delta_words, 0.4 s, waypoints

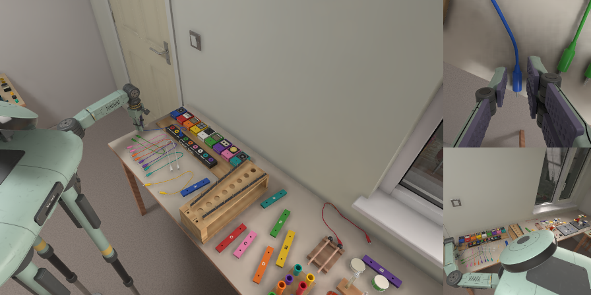R -489 1075 1285, 0 100 0, -36 0 -93, 22. Base. Camera 1108, -1 70 72, 100 1 0

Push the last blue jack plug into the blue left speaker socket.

R right 1 down 14 away 1 tipaway 0 B500500500
